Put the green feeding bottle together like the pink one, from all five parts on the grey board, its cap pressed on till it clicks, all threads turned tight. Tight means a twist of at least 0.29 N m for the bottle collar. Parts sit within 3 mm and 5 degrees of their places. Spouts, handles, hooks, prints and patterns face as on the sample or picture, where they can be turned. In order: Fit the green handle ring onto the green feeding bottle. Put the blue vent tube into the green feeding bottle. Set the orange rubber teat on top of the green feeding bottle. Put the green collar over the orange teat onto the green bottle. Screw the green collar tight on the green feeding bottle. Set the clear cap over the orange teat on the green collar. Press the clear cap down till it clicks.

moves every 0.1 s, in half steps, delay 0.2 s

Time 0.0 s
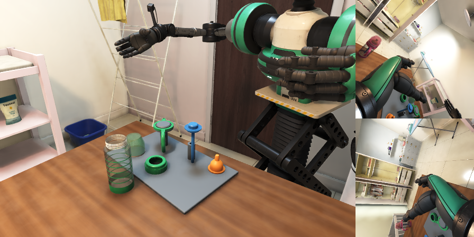C525 R459528477499490401408538497096t515488623i521606624m504606625r487607622l472604602e540536586 L550522361423500564564495577096t515512623i521394624m504394625r487393622l472396602e628591393

hold
Lm500502500
Li498500500m500519499r500511501l500502501
Li496500500m500544485r500542494l502524507
Li495500500m502555462r502563467l506554496
Lm502541456r503551448l507561468
Li498500500m502517469r502523457l505538455
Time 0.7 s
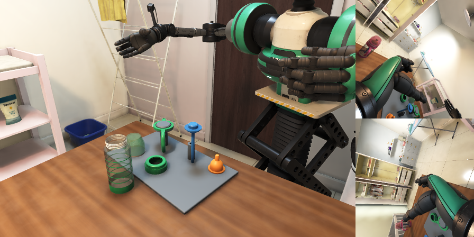C525 R459528477499490401408538497096t515488623i521606624m504606625r487607622l472604602e540536586 L550522361423500564564495577080t515512623i517394624m504439609r488438613l474423609e628591393

Ll501511465
Lm500501494l500500486
Lm500500496r500500498l500499494
Lr500500498
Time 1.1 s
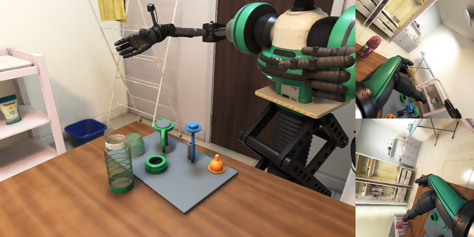C525 R459528477499490401408538497096t515488623i521606624m504606625r487607622l472604602e540536586 L550522361423500564564495577072t515512623i515395624m506456578r490461570l478462563e628591393

Ri501500500r500489501l500498501 Lr500500498
Ri502500500m501500500r500458494l502476507 Lr500500498
Ri502500500m502500500r502437467l506446496 Lr500500498
Rm502500500r503450447l507439468
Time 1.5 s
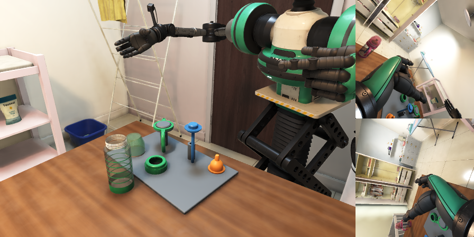C525 R459528477499490401408538497096t515488623i522605624m504606625r487590622l472597605e540536586 L550522361423500564564495577072t515512623i515395624m506456575r490461568l478461560e628591393

Rr502477457l505462455 Lr500499499
Rl501490466
Rl500501484
Rr500500498
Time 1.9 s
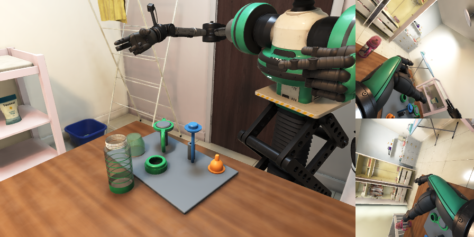C525 R459528477499490401408538497096t515488623i523606624m506606625r490539571l479538566e540536586 L550522361423500564564495577072t515512623i515395624m506456575r490460567l478461560e628591393

Rr500501496l501500496 B501496503
B503487509
R499500502r500500498 B507473518
Rr500500499 B511459527
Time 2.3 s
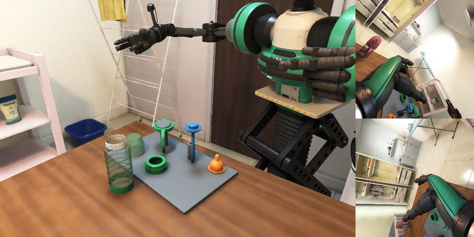C525 R459528476500490400408538496096t515488623i523606624m506606625r490540567l479539560e538536587 L551522361422499563563495578072t515512623i515395624m506456575r490460567l478461560e627591394

B514447535
B516440541
B518436544
B518437544
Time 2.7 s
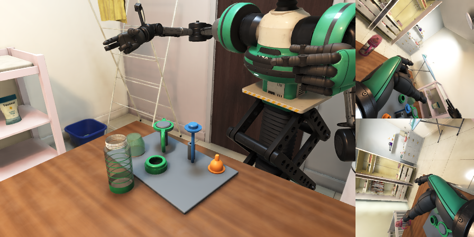C525 R445528478508490401408538488096t515488623i523606624m506606625r490540567l479539559e515536594 L547522371417500556556495583072t515512623i515394624m506456575r490460567l478461560e621591411

B517439541
B515446537
B513454531
B509467523
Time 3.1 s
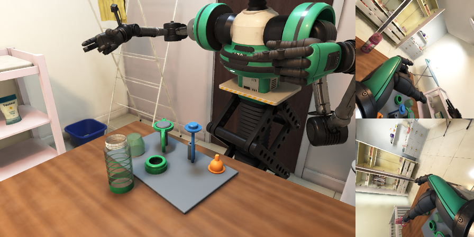C525 R428528477520490403410539478096t515488623i523606624m506606625r490540567l479539559e484536600 L541522382411500546546495589072t515512623i515394624m506456575r490460567l478461560e611591430

B505480514
hold
hold
hold
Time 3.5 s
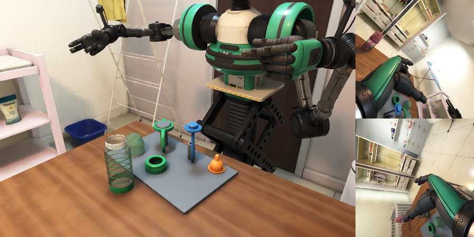C525 R421528475525490404412539473096t515488623i523606624m506606625r490540567l479539559e472536602 L539522386409500542542495591072t515512623i515394624m506456575r490460567l478461560e606591438

hold
hold
hold
R498500503
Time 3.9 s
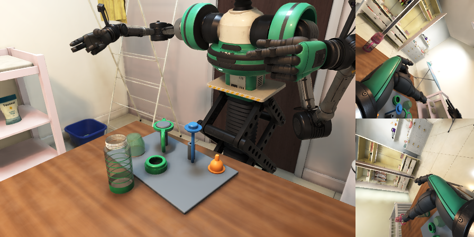C525 R422528475524490404412538474096t515488623i523606624m506606625r490540567l479539559e472536602 L539522386409500542542495591072t515512623i515394624m506456575r490460567l478461560e606591437

R492502507502502504500
R478508515503506505500
R462518526507510508500e509524502
R449526536508512509500e512536501
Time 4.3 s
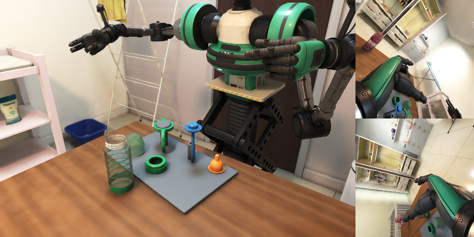C525 R419529477522492403410537476096t515488623i523606624m506606625r490540567l479539559e472536602 L539522386409500542542495591072t515512623i515394624m506456575r490460567l478461560e606591437

R441534543510514513500e512544497
R437546545513514513500e514548496
R435558543516514512500e511554489
R438572537519512512500e510564480
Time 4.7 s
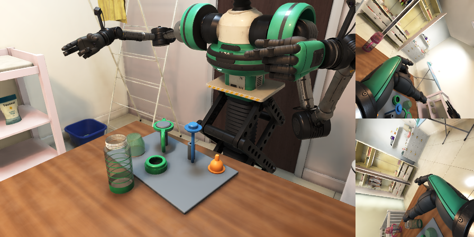C525 R408536484515500401406531486096t515488623i523606624m506606625r490540567l479539559e475544602 L539522386409500542542495591072t515512623i515394624m506456575r490460567l478461560e606591437

R442586525520510510500e506570469
R451594507521504509500e502574458
R466604486522498507500e496574446
R481606460525490507500e492572433
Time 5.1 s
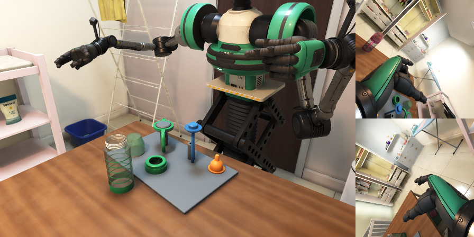C525 R396556489509515402403525495096t515488623i523606624m506606625r490540567l479539559e476558596 L539522386409500542542495591072t515512623i515394624m506456575r490460567l478461560e606591437

R498604432527484508500e486566420
R513594406527476511500e481556408
R529584385527470511500e478546401
R543566371526464515500e476534395
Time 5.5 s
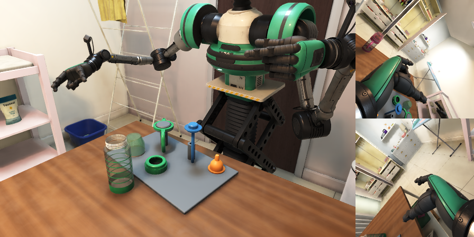C525 R396575478518531407403521488096t515488623i523606624m506606625r490540567l479539559e474571581 L539522386409500542542495591072t515512623i515394624m506456575r490460567l478461560e606592437

R556552364526460518500e474522393
R565534363525458523500e474510393
R568520368524458524500e476498397
R570508379522458527500e480490403
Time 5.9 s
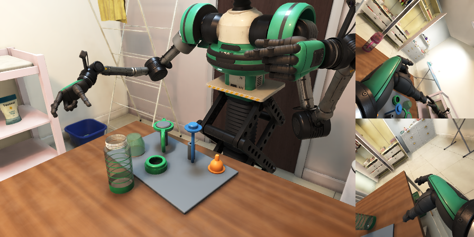C525 R407587451537550422407514465096t515488623i523606624m506606625r490540567l479539559e469576559 L539522386409500542542495591072t515512623i515395624m506456575r490460567l478461560e606592437

R566500394520460526500e482484412
R560494410519464525500e487480423
R553490427515470522500e489478436
R543488442512476520500e491480450
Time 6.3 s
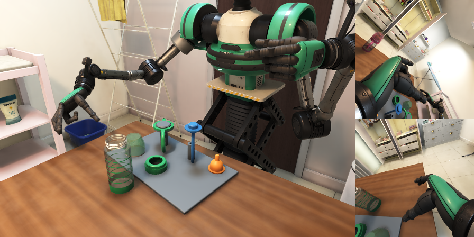C525 R422588428546569444421504439096t515488623i523606624m506606625r490540567l479539559e465573541 L539522386409500542542495591072t515512623i515394624m506456575r490460567l478461560e606592437

R532490459509482517500e494484462
R519494476506488512500
R509496489
hold
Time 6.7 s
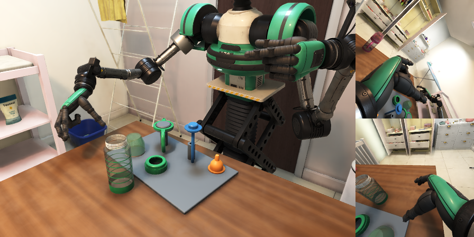C525 R427587421545576453428500431096t515488623i523606624m506606625r490540567l479539559e463570533 L539522386409500542542495591072t515512623i515394624m506456575r490460567l478461560e606591437

R500500500
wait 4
R502498501
hold
hold
L499500502
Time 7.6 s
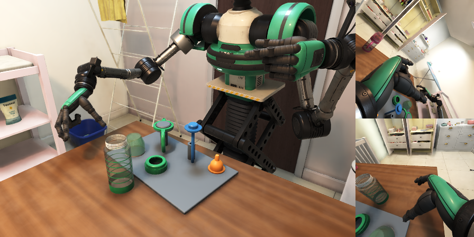C525 R427587421544577454428500431096t515488623i523606624m506606625r490540567l479539559e463570532 L539522386409500542542495591072t515512623i515394624m506456575r490460567l478461560e606591437

L488506503494502495500t500494501i500505501
L472514506489506489500t500491502i500509502
L456524511484508482500t500484503i500515503m500500498r500500498l501500499
L444532517477510477500t500497500i500503500m500500499r500500499
L436538523474512475500t500496501i500505501
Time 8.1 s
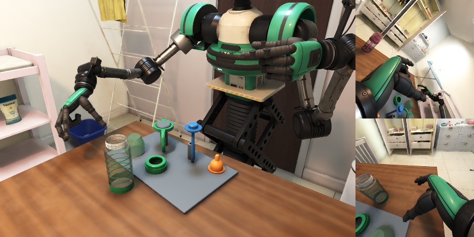C525 R427587421544577454428500431096t515488623i523606624m506606625r490540567l479539559e463570533 L536524387410506544544498590062t515505625i516402625m506456575r490460567l478461560e607590436

L435538528474514472500t500481501i500520501m500500498r500500498l500500498
L437540532474512472500t500501500i500501500m500500501r500500501l500500501
L440540534474512472500t500490500i500510500m500500499r500500499l500500499
L442542538473512473500t500512498i500487498m500500502r500500501l500500501
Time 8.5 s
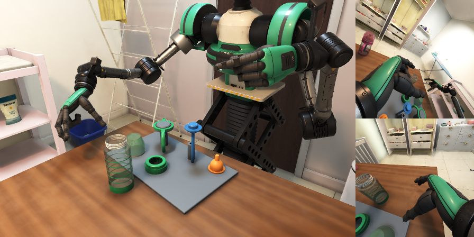C525 R427587421544577454428500431096t515488623i523606624m506606625r490540567l479539559e463570532 L523532392418530548552504586040t515491627i515417628m506456573r490460565l479461558e609587430

L442542541473514473500t500499500i500501500m500501500
L444542542474514472500t500509498i500489498m500500501r500500501
L445542544474512472500
L447544548473512473500e479480468
